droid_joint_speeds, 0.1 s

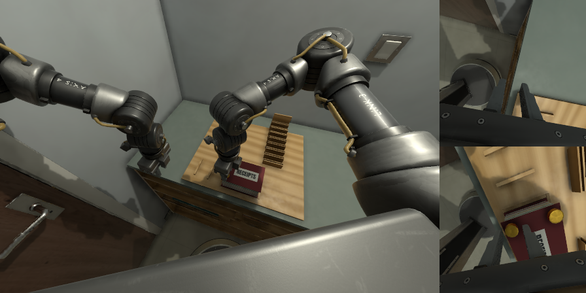R joints 102 11 -108 125 -71 0 149, 392 -90 108, 0 -1 -100, 80 -60 1, 35. L joints 111 13 -124 120 -63 2 -109, 451 160 110, 7 12 -99, 87 -50 0, 26. Torso joints 801. Base. Camera 125 -14 611, 62 -11 -78, -18 -98 0

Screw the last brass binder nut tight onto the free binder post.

[0.25, 0.15, -0.03, 0.14, 0.09, 0.18, -0.03, 0.68, 0.01, 0.00, 0.00, 0.00, 0.00, 0.01, 0.00, 0.76, -0.003, 0.000, 0.000, 0.00]
